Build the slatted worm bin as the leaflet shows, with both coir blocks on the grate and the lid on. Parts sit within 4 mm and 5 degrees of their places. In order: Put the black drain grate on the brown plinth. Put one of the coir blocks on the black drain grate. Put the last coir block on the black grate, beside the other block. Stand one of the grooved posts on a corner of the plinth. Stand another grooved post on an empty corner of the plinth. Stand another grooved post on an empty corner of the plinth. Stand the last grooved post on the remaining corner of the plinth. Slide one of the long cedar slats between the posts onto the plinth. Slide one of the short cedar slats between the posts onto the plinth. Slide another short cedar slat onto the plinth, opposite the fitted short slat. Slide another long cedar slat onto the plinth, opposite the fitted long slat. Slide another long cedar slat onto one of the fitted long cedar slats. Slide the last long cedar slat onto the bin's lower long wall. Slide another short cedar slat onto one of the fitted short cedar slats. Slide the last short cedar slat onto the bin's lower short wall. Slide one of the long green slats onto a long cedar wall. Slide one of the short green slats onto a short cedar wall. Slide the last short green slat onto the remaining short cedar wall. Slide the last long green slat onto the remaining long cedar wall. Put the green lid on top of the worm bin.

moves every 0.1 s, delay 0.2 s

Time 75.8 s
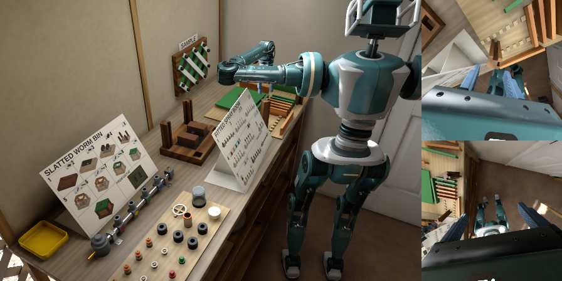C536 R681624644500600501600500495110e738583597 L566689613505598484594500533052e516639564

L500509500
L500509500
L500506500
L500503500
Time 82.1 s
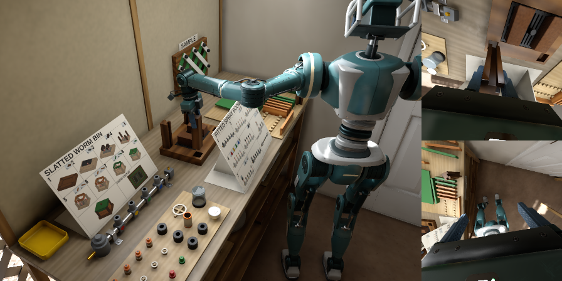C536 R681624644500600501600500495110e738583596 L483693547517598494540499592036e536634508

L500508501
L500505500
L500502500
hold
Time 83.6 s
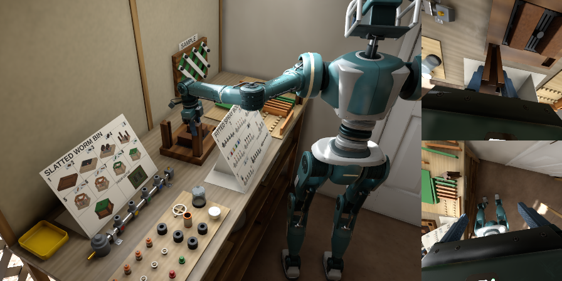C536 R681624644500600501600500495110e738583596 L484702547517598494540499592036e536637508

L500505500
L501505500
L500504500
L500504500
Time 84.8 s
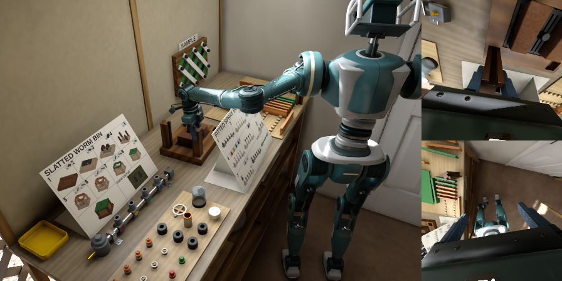C536 R681624644500600501600500495110e738582597 L484708547517598494539499592036e535640508

L500504500
L500502500
L501502500
hold
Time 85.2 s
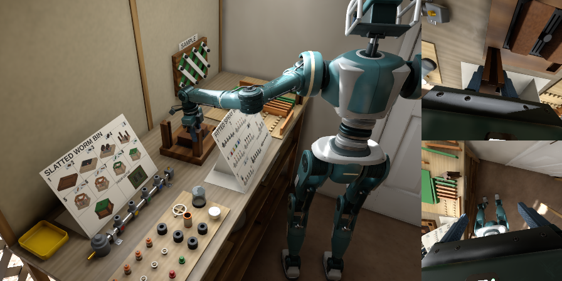C536 R681624644500600501600500495110e738582597 L483710547517598494539499592036e535640509

hold
L500500500
hold
hold
L500500500
hold
L500500500500500500512
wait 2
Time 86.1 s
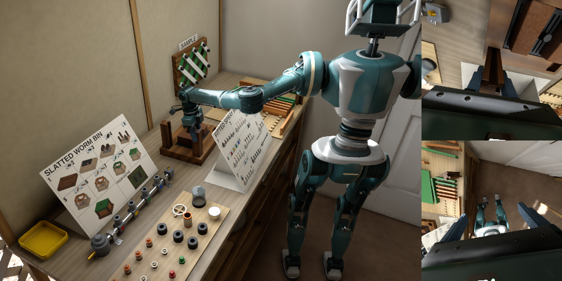C536 R681624644500600501600500495110e738582597 L484710547517598494539499592036e535640509

hold
L500495500
L500485500
L501473500
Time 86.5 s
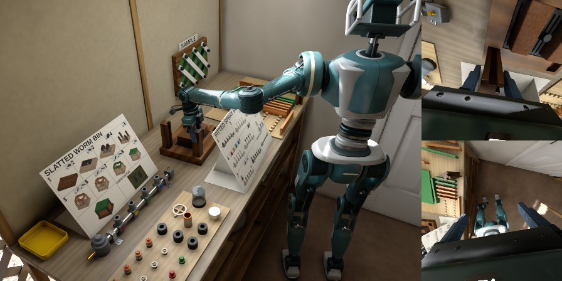C536 R681624644500600501600500495110e738582597 L484710547516598494540499592048e535640509

L501465501
L503467505500501500500e503489498
L506477510500502500500e500495500
L513488520500504500500
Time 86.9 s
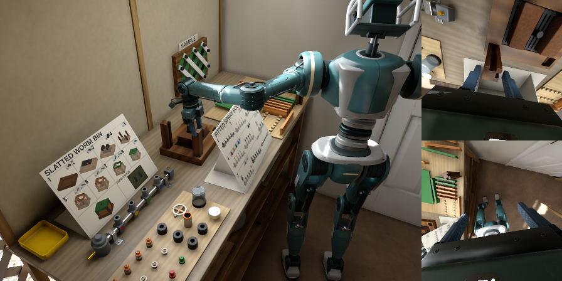C536 R681624644500600501600500495110e738582597 L484699547516598494540499592048e536635508

L521494533501506501500
L526497540501507501504
L528498543500508501500e492500510
L530499543501509501500e491503511
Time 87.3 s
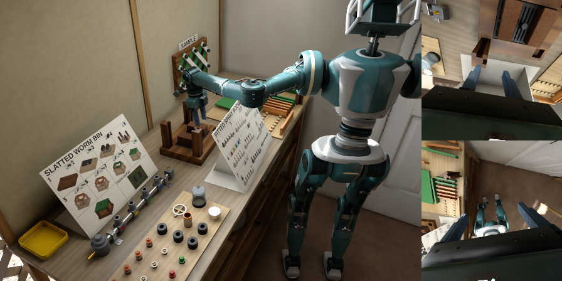C536 R681624643500600501600500495110e739582597 L489692556515599493545499589048e536633508

L530499542501508501500e489503514
L531498542501508500500e487501517
L532498542501509500500e486503519
L533499540501509501500
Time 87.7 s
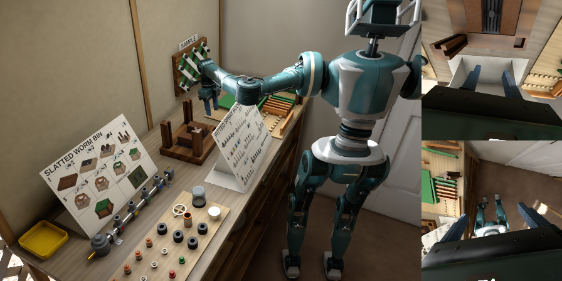C536 R680624644500600501600500495110e738582597 L502691574512599492556500583048e532634513

L534499540501508501500
L534498539501508500500
L534498539501508500500
L535499538501509501500e486505536
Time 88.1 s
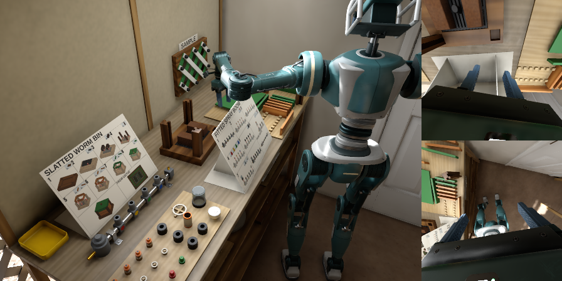C536 R681624644500600501600500495110e739582597 L516691592509599491566500575052e525634523

Re500501500 L536499537502509501500e487507538
L537498537502508500500e489507542
L537498536502508500500
L538499535501509501500
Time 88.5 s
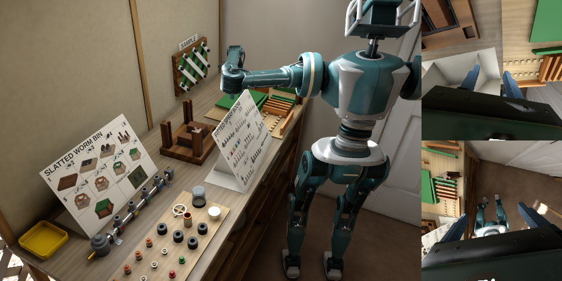C536 R681624644500600501600500495110e738583597 L532690609507599492576500565052e519636539

L539498535501509501500
L539499534501508500500
L540498534502508500500
L541498533502509500500
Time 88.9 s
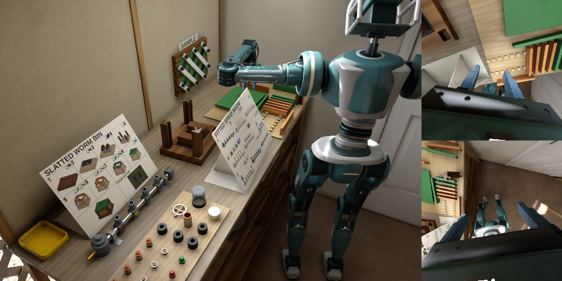C536 R681624644500600501600500495110e739582597 L548689625505600492583500555052e516638560

L541498532501509500500
L542499531501508501500
L543499531502508501500e520502549
L543498529502509500500
